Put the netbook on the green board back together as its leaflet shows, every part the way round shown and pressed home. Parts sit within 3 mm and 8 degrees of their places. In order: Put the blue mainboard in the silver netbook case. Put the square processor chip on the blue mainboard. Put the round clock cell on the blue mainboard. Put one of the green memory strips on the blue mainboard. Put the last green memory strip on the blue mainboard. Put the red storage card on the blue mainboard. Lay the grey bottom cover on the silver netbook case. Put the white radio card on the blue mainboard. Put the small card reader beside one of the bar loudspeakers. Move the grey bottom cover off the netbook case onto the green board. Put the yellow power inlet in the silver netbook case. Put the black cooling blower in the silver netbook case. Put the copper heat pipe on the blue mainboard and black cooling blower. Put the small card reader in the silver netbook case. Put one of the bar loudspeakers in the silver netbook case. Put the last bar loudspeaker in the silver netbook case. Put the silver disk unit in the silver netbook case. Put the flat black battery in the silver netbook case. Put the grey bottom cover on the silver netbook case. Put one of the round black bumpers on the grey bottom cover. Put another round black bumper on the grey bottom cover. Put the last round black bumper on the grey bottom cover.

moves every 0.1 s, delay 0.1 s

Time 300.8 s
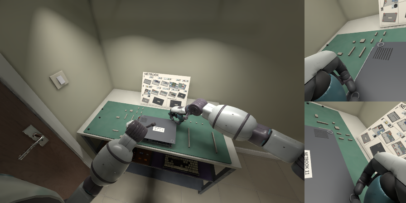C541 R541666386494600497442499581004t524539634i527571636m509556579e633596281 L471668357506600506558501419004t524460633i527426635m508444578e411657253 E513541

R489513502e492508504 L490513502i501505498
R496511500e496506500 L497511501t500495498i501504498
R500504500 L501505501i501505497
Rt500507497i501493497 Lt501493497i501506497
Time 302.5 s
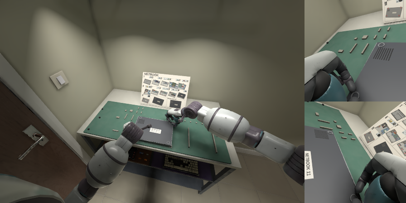C541 R539671385494600498443498582009t524537634i526579635m509555593e631598281 L468672358506600506558501419004t524460633i527426635m508444578e408656251 E513541

R500506500
R500506500
R500503500
hold
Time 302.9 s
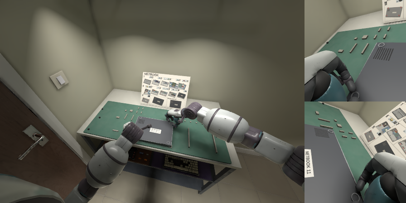C541 R539672385494600498443498582012t524535633i526581635m509555593e631599281 L468672358506600506558501419004t524460633i527426635m508444578e408656251 E513541

hold
Rt500501500i500499500
Rt500505500i500496500
Ri500495500
Ri500495500
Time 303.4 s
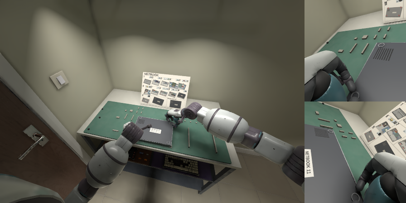C541 R539672385494600498443498582008t524538633i526579635m509555593e631599281 L468672358506600506558501419004t524460633i527426636m508444578e408656251 E513541

Ri500495500
Rt500502500i500496500
Rt500502500i500496500
Rt500500499i500498499
Rt501504497i501495497m500500497
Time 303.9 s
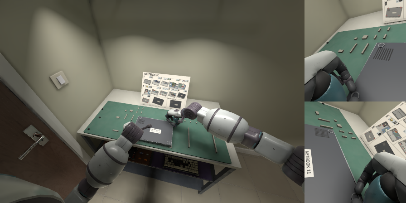C541 R539672385494600498443498582003t524540633i527574635m509555593e631599281 L468672358506600506558501419004t524460633i527426636m508444578e408656251 E513541

Rt501509495i502491495m500499496
Rm500500496
Rt501510496i502490496m500500496
Rm500500496
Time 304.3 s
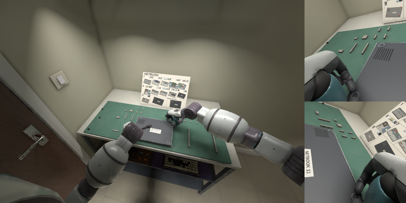C541 R539673385494600498443498582004t524540633i527574635m509555588e631599281 L468672358506600506558501419004t524460633i527426636m508444578e408656251 E513541

Rm500500496
Rm500500496
R500500499
R500498500m500500496
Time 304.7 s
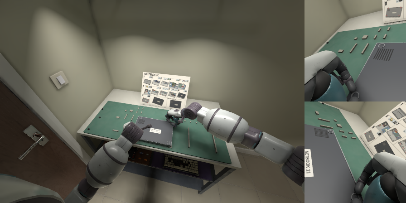C541 R539672385494600498443498582003t524540633i527573635m509555583e631599280 L468672358506600506558501419004t524459633i527426636m508444578e408656251 E513541

R499497502501499499500 L500499501501500499500
R498496504502499499500
Rm500501498 L500500500501499499500
hold
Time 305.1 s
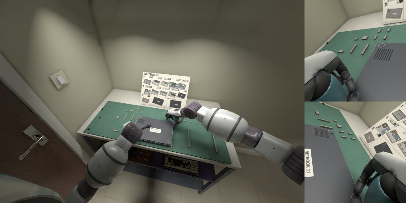C541 R538671386495600499443498582004t524540633i527573636m509555579e630599281 L468672358507600507559501419004t524459633i527426636m508444578e408657250 E513541

hold
Rt501508497i501492496
Rt500505498i500495497
R500501500 L500501500
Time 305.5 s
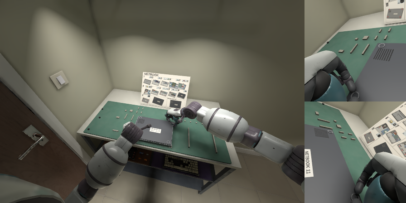C541 R538671386494600499443497582004t524540633i527573636m509556578e630599281 L468672358507599507559501419004t524459633i527426636m508444578e408657250 E513541

R500503500501500500500i501496498 L500502500501500500500
R500504500 L500504500
R500504500 L500504499
R500503500 L500503500
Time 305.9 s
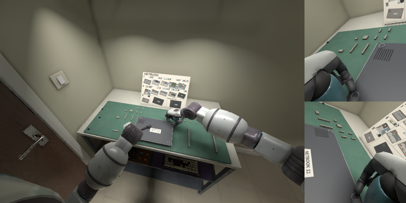C541 R538673386494600500443497582004t524540633i527573636m509556578e630600281 L468673358507599508559502420004t524459633i527426636m508444578e408657249 E513541

R500503500 L500503500
R500503500 Lt501496498i501505497
Ri501494497 Lt501495498i501506497
Rt501506498 Lt501494498i501507496
Rt501507497i501493496 Lt501493498i501508496
Rt501509497i501492496 Lt502492497i502509495
Rt501506498i501494497 Lt501495498i501506497
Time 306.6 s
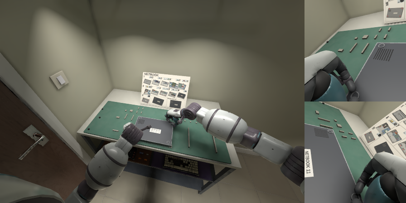C541 R538673387494600500442497582004t524540633i527573635m509556578e630600281 L468674358507599508559502420004t524459633i527426635m508444578e408657249 E513541

R500500500t500501500i500499500 L500501500t500499499i500502499
Rt500499500i500501500 L501500500t500501500i500499500
R501499500 Li500499500
Rt500498500i500502500 Lt500502500i500498500
Rt500498500i500502500 L500499500
R500497500t500496500i499505500m500499504 L500497500t500505500i499496500
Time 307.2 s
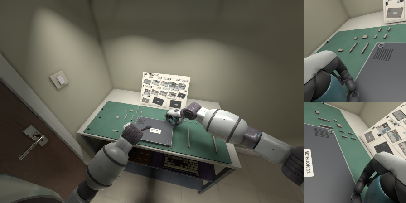C541 R538673386494600500443497582006t524539633i527575635m509556578e630600280 L468674358507599508559502419006t524460633i527424635m508444578e408657249 E513541

R500494500t500498500m500499507 L499494501t500503500m500501505
R500489500m500500507 L499490501m500502509
R500485500m500500508 L500484500t500500501i500499500m500502509
R500483500m500500507 L501483499m500501508
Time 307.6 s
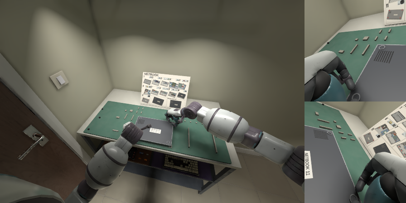C541 R538670386494600500443497582010t524536633i526579635m509555586e631598280 L468671358507599508559502420010t524464633i526421635m508446585e409657250 E513541

R500489500m500500506 L500489499m500500506
R499496500
hold
hold
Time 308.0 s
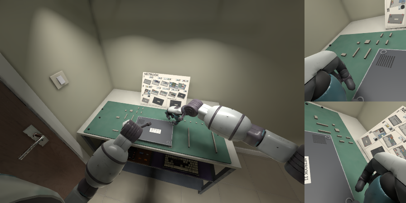C541 R538666386494600500443497582010t524536633i526579635m509555593e632597281 L468667358507599508559502420010t524464633i526420635m508446592e409657251 E513541

R507500501500499501500i500499500 L500493501
R516500502500498500500e507492497 L499486501m500500501e498498509
R528500504500496500500t501504499i501496499m500500499 L493478506
R536500506500495500500t500501500i500499500m499500500 L484476512500501501500
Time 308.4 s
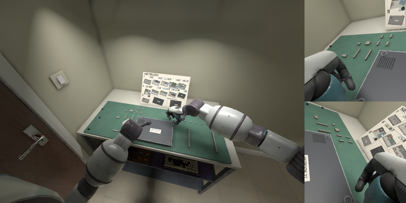C541 R542665387494600500441496581010t524536633i526579635m509555593e634595280 L468663358507599508559502420010t524464633i526420635m508446593e409656255 E513541

R548501507499494500500t500501500i500499500 L471477520499501502500
R555500508499492500500t501504499i501495498m500500498 L462479526499501502500e479488520
R561500509499492499500t500499500i500500499m500500501 L456483530499501502500e475485519
R562503509499492499500t500500501i500502501m500500501 L454486532500501502500e474485517
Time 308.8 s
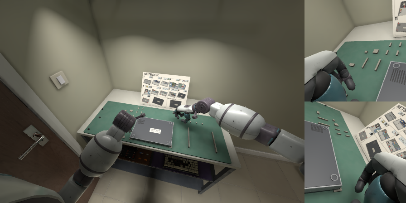C541 R562666390495600499433497574004t525540632i527575634m508555591e639591276 L455654367505600507558503419010t524464633i526420635m508446593e401651262 E513541

R562503509499492499500 L453488533500501502500e476485515
R562504509500491500500 L453490532500501502500e477484513
R562502509500491499500 L453490533500501503500e477483513
R563504509499491499500 L452492532500501503500
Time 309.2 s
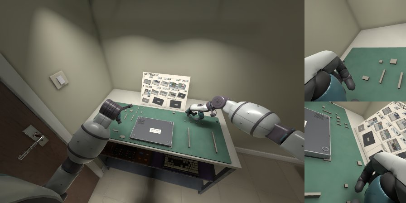C541 R588666393496600499425498566007t524539634i527578636m508555593e641590274 L436649380502600506557504418010t524464633i526420635m508446593e392645269 E513541

R561506509499492499500 L452493532500501503500
R561506509500492499500 L453493533501501502500
R560505510500492498500e487495520 L454493533501501502500
R559505509499492498500e483492526 L455495531500501502500
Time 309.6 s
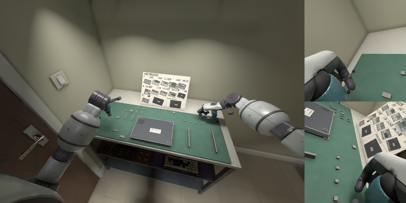C541 R613669396496600498418498557007t524539634i527578636m508555593e638590279 L417646394499600506555505417010t524464633i526420635m508446593e385639274 E513541

R551504509499493498500e479492529 L460495527500501502500
R542505506499494498500e477493529 L467498522501501502500
R530504505500495498500 L476497516501501502500
R522502504500497498500 L483498511
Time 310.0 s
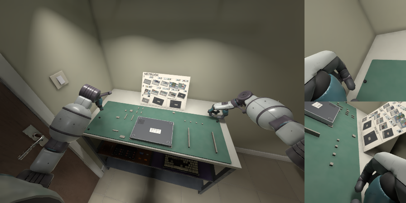C541 R633670399497600497413499549007t524539634i527578636m508555593e629587290 L402645404497600505554506416010t524464633i526420635m508446593e380633278 E513541

R511502502 L491499505
hold
hold
L501500500
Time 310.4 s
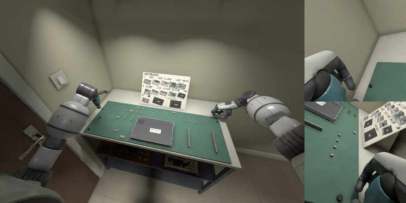C541 R637671400498600497412500547007t524539634i527578636m508555593e626587293 L399644407496600506553507416010t524464633i526420635m508446593e379632279 E513541

hold
hold
R499502497
R498504494
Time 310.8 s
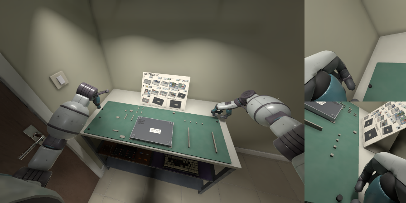C541 R637671400499600497412500547007t524539634i527578636m508555593e627587293 L399644407496600506553507416010t524464633i526420635m508446593e380632279 E513541

R497507490500499499500
R496507489
R495509489
R496509490
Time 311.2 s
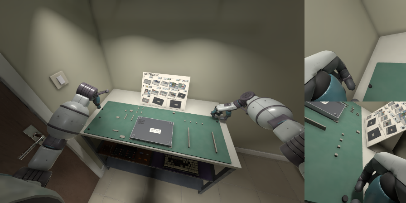C541 R635673396500600497411502546007t524539634i527578636m508555593e631589287 L399644407496600506553507416010t524464633i526420635m508446593e380633279 E513541

R496509494
R499509497
R499507500
R500505500
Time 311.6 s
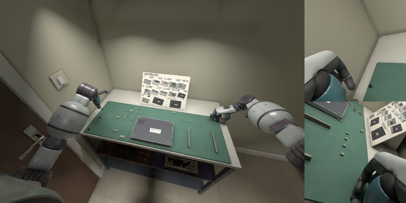C541 R634677394500600497411501546007t524539634i527578636m508555593e632591285 L399644407496600506553507416010t524464633i526420635m508446593e380633279 E513541

hold
hold
R500500500
hold
hold
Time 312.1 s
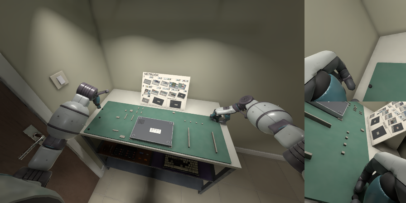C541 R634678394500600497411501546007t524539634i527578636m508555593e631592285 L399644407496600506553507416010t524464633i526420635m508446593e380632279 E513541

Rt500504500i500496500
R500501500t500506500i500495500
Ri501494500
Rt500503500i501494500
Rt500498500i501494500
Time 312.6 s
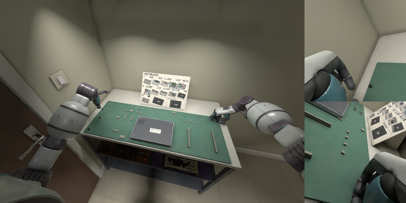C541 R634678394500600497411501546000t524544634i527572636m508555593e631592285 L399644407496600506553507416010t524464633i526420635m508446593e380632279 E513541

Rt500500499i500498499
Rt500503497i500498497m500500497
Ri500499498m500499496
Rt501506498i501496498m500500496
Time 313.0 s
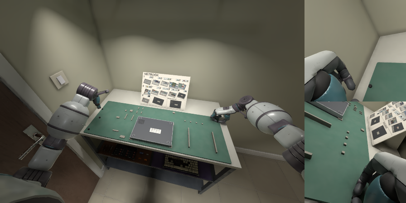C541 R634678394500600497411501546000t524543633i527571635m508555591e631592285 L399644407496600506553507416010t524464633i526420635m508446593e380633279 E513541

Rm500500496
Ri501494498m500500496
Rt501506497m500500496
hold
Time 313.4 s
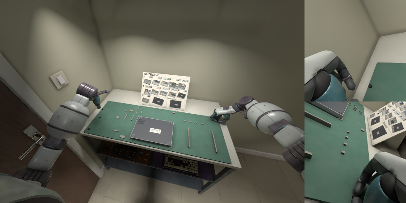C541 R634678394500600497411501546000t524543633i527571636m508554586e631592285 L399644407496600506553507416010t524464633i526420635m508446593e380633279 E513541

R500500500t501508497i501493497m500500496
R500497500
R500492500i501493496m500500497
R498483500500501500500m500501497
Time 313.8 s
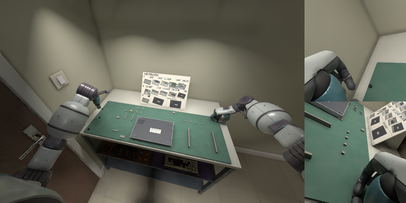C541 R634677394500600497411501546000t524543634i527571636m508554582e632591285 L399644407496600506553507416010t524464633i526420635m508446593e380633279 E513541

R493477499500504500500e517489487
R479475498500508500500e524490477
R466477496499514500500e527492471
R453483494499518500500e526496469
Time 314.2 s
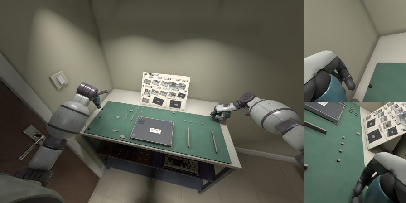C541 R629668394500600497415502553000t524543634i527571636m508555579e640588277 L399644407496600506553507416010t524464633i526420635m508446593e380633279 E513541

R446485495500521500500e523494472
R441488494501522501500e517493477
R441492493501523501500e512494484
R442495494501523501500e505501489
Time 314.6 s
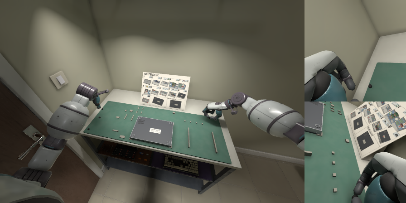C541 R607663391500600496434503575000t524543634i527571636m508555579e648585268 L399644407496600506553507416010t524464633i526420635m508446593e380632279 E513541

R442497494501522501500e499511494
R442499494501522501500
R442499494501522500500
R440500494501523500500
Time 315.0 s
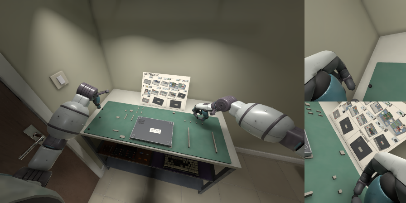C541 R584662389498600497461502592000t524543634i527571636m508555579e646589267 L399644407496600506553507416010t524464633i526420635m508446593e380633279 E513541

R440501495501523500500
R440503495500523500500
R442504495500523500500
R444505495500522499500e464527523
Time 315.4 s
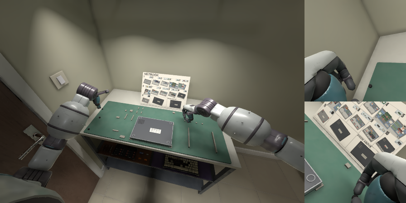C541 R560662387496600498492501600000t524543634i527571636m508555579e636600274 L399644407496600506553507416010t524464633i526420635m508446593e380633279 E513541

R448508494500520499500e463525523
R460512496500516499500e467522518
R472517496500511499500e474519511
R487517498500506499500
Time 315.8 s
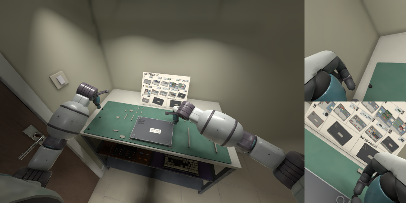C541 R541666385496600500518501598000t524543634i527571636m508555579e623609281 L399644407496600506553507416010t524464633i526420635m508446593e380632279 E513541

R495514499t501507496i501494497
R500509500t501506497
Rt501504498i501497499
Rm500500501
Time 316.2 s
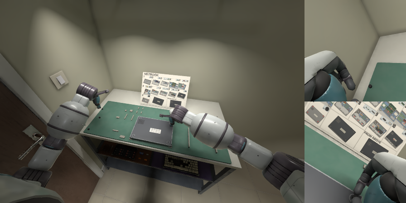C541 R539670385497600500521501598000t524543634i527571636m508555579e621611281 L399644407496600506553507416010t524464633i526420635m508446593e379632279 E513541

Rm500500502
hold
R501501500
R501502500
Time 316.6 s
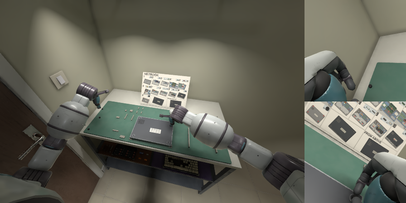C541 R539670385497600500521501598000t524543634i528571636m508555581e621611281 L399644407496600506553507416010t524464633i526420635m508446593e380632279 E513541

R500503501
R499504501
R500504501
R500505500
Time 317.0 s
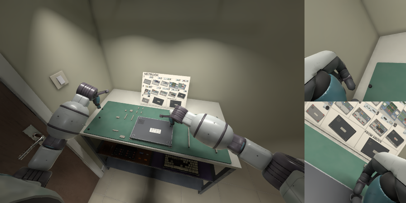C541 R539672385497600500521501598000t524544634i528571636m508555581e620612281 L399644407496600506553507416010t524464633i526420635m508446593e380632279 E513541

R500504500
R500504500i500496498m500500501
Rt500505498i500495498m501500500
R500503499500500499500t501506497m500500499
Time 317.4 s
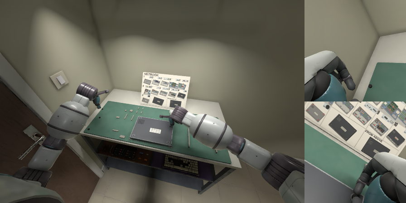C541 R539672386497600500521501598000t524543634i527571636m508555581e620612281 L399644407496600506553507416010t524464633i526420635m508446593e380633279 E513541

Rt501507497i501494498m500500498
Ri501493497
Rt501508496
Rt501507497i501494497
R500502499t500502499i500498499
R501501499t500499500i500501500
hold
